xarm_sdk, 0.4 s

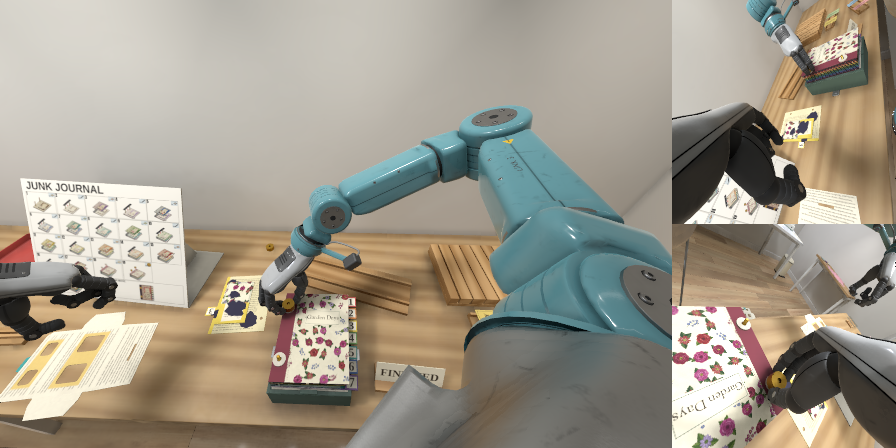R 400 -171 118, 0 -1 -100, 29 96 -1, 17, tips 13 31 124, 23 64 125, 6 63 124. L 548 101 202, 0 0 -100, -1 100 0, 20, tips 17 -22 106, 17 -71 108, 6 -43 74. Base. Head -43 40. Camera 136 -58 557, 56 -52 -64, -68 -73 0
right.set_servo_cartesian([399.8, -170.7, 117.8, -179.5, 0.1, 163.4])
right.set_gripper_position(154)
right.move_thumb(13.4, 30.8, 123.9)
right.move_index(23.5, 63.7, 124.9)
right.move_middle(6.4, 62.7, 123.8)
left.set_servo_cartesian([548.2, 101.5, 202.2, 180.0, -0.1, -179.5])
left.set_gripper_position(178)
left.move_thumb(17.0, -22.2, 106.4)
left.move_index(16.9, -71.4, 107.8)
left.move_middle(6.2, -43.3, 74.0)
base.move(0.0, 0.0, 0.0)
head.move(-43.0, 40.1)

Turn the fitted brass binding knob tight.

right.set_servo_cartesian([397.9, -169.0, 118.6, -179.6, 0.0, 131.7])
right.set_gripper_position(22)
right.move_thumb(16.8, 42.2, 120.9)
right.move_index(22.6, 58.2, 123.4)
right.move_middle(6.1, 60.5, 123.0)
left.set_servo_cartesian([548.3, 101.6, 202.2, 180.0, -0.1, -179.5])
left.set_gripper_position(179)
left.move_thumb(16.9, -21.7, 106.6)
left.move_index(16.9, -71.4, 107.9)
left.move_middle(6.2, -43.5, 73.7)
base.move(0.1, 0.0, 0.0)
head.move(-42.9, 40.1)
